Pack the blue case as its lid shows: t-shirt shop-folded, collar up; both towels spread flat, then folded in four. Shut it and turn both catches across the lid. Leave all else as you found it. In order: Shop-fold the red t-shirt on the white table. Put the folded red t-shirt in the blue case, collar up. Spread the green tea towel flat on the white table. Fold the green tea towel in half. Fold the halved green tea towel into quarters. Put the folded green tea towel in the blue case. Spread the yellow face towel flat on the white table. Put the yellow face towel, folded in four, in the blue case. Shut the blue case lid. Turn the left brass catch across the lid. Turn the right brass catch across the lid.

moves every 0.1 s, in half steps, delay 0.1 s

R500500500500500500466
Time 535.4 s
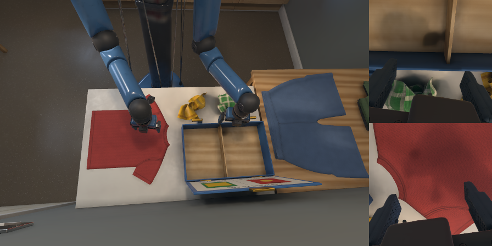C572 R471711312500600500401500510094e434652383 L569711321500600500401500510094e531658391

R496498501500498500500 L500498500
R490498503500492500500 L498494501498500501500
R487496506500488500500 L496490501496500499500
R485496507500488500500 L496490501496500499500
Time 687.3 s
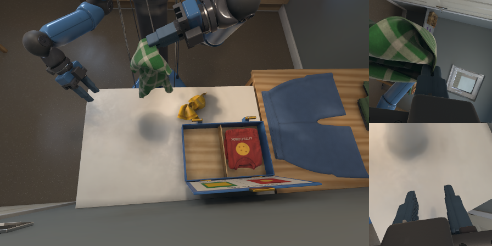C572 R421674334546582465480471406040e424646426 L484594332409532473470405491003e531642390

hold
hold
hold
hold
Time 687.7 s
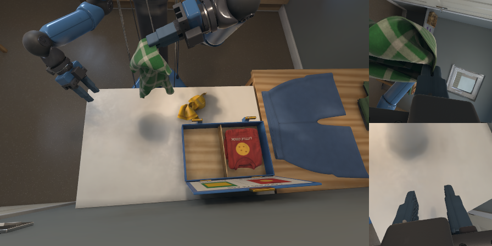C572 R421674334546582465480471406040e424646426 L484594332409532473470405491003e531642390

hold
hold
hold
hold
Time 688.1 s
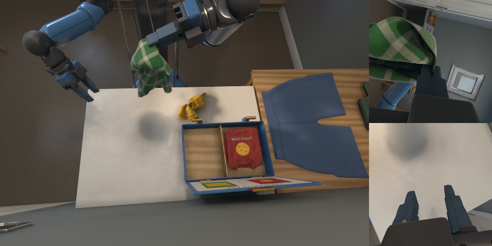C572 R421674334546582465480471406040e424646426 L484594332409532473470405491003e531642390

hold
hold
hold
hold
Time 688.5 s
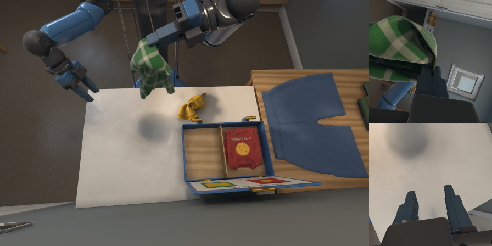C572 R421674334546582465480471406040e424646426 L484594332409532473470405491003e531642390

hold
hold
hold
hold
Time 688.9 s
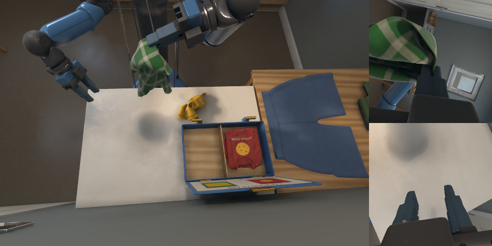C572 R421674334546582465480471406040e424646426 L484594332409532473470405491003e531642390

hold
hold
hold
hold
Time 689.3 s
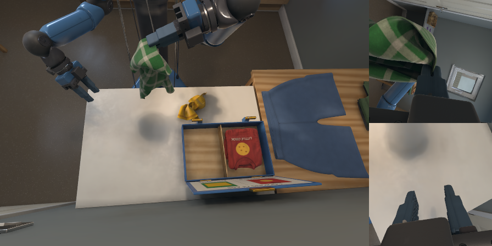C572 R421674334546582465480471406040e424646426 L484594332409532473470405491003e531642390

R504500501501500496500
R509502501501500489500
R511506503500498485500
R512506505500498481500
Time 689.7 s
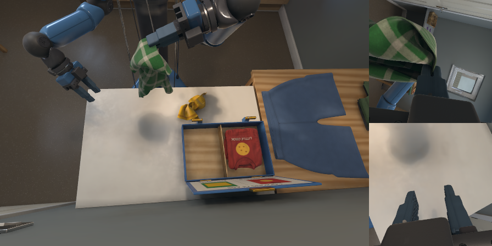C572 R423674334550579466479473406040e425646426 L484594332409532473470405491003e531642390

R516506503502498479500
R518506503501498477500
R518506505500496475500
R521508506500496473500
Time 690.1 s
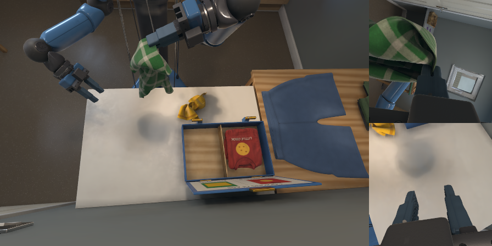C572 R426676335563570467476477406040e425646425 L484594332409532473470405491003e531642390

R523508506501498470500
R523508506501498468500
R521508506500496466500
R523508506502496466500
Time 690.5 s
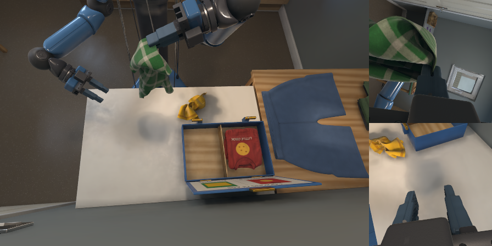C572 R431678336578554469474483405040e425646424 L484594332409532473470405491003e531642390

R523506506503498468500
R521506506501498468500
R519506507501496470500
R518506505502496472500
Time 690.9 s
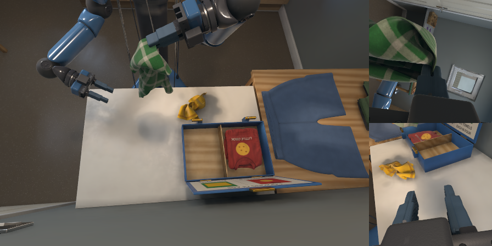C572 R436679337590533471473491404040e424647422 L484594332409532473470405491003e531642390

R518506505500498473500
R516506505500498475500
R512504505502498479500
R509504503500498481500
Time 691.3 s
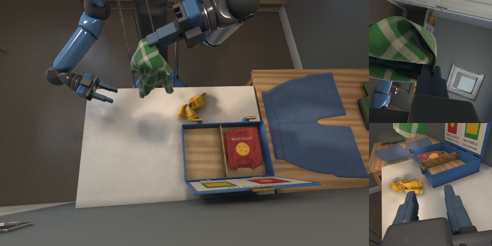C572 R440680338595514473474497404040e423647419 L484594332409532473470405491003e531642390

R509502503500498485500
R507502502501498489500
R504502501500500494500
hold
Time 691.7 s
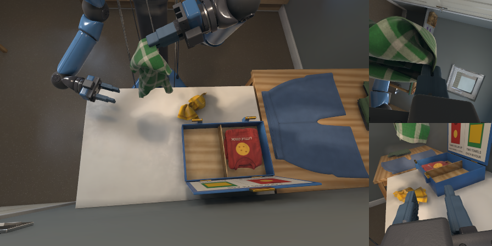C572 R441681339597504475475500403040e422647417 L484594332409532473470405491003e531642390

hold
hold
R497498497499500498510 L497494497500498500500
R496496493498502494500 L493490492499494503500
R495496489498504492500 L490486488499492503500
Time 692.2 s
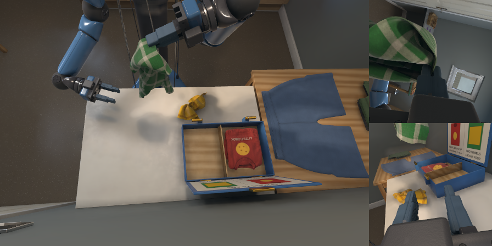C572 R441681338597503474474500403040e421647417 L483593331409531472470405491003e531642390

R495496489497504490500 L490484487499490503500
R496492487497506490500 L488482483499490503500
R495492485496506489500 L488480481499488503500
R495490483494506487500 L486478481499486503500
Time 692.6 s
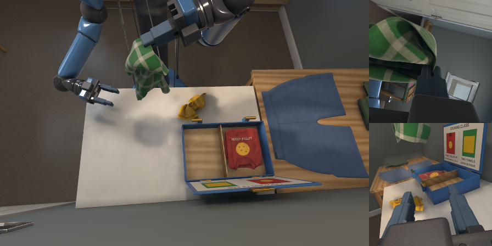C572 R440680335595495470470499404050e420647415 L481589328411530465472405489003e530641388

R496488480494508487500 L486478481499486503500
R498488480496508487500 L485476479499484503500
R497486478495508485500 L485474478499482503500
R497484476493508483500 L483474478499482503500
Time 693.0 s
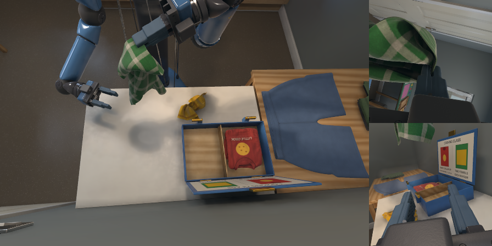C572 R439677331593484466465499406050e419647412 L478585323415528455475404487003e528640385

R497482476493510483500 L483474478497482505500
R499482475495510483500 L485474478497482505500
R499480475494510481500 L485474479497482503500
R498478473492510482500 L485474479499480503500
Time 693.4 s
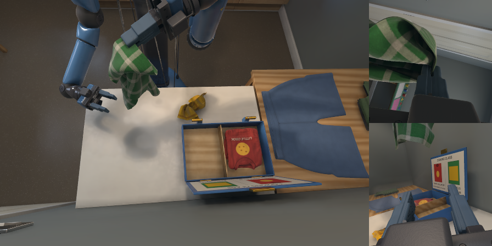C572 R439673325587470461459499409050e417647409 L474579318422525443479403485003e524639381

R500478473493510483500 L485474479499480503500
R502478472491510484500 L486476481497482503500
R504476472489510485500 L486478483497484503500
R506474473489508485500 L486476483497484503500
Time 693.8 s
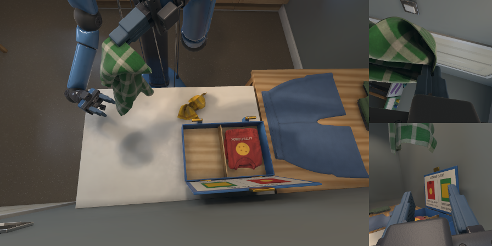C572 R439669319579456457452499412050e416647405 L471574314430523432483403484003e518636377

R510472472491508484500 L486476483499484503500
R513470473491508484500 L487480485498484501500
R513470475491510486500 L490482487498484501500
R513468475491510486500 L490482487497484503500
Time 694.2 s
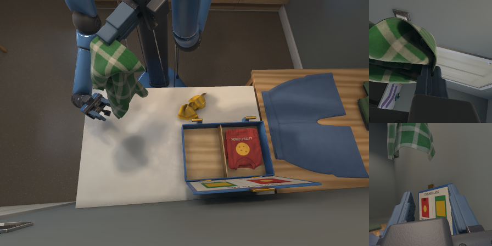C572 R441662313570444456446499416050e416646400 L468569310438521424486402484003e512634374

R514470477491508486500 L490482488497486503500
R514472479492506488500 L493484490499488503500
R517472480493506490500 L493486492498488501500
R515472481493506490500 L494488494498488501500
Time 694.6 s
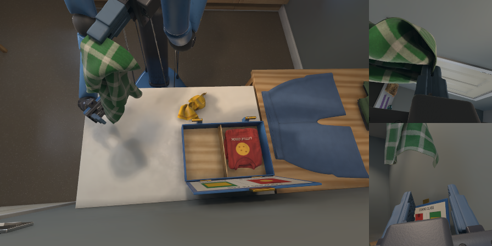C572 R444656308562435456441499419050e417646397 L466566307446519418489402484003e506632373

R514476483493506490500 L494488494499488503500
R512478486493506492500 L496490495499490503500
R512480486496504493500 L494492495498492501500
R511482488496504493500 L497492497498494501500
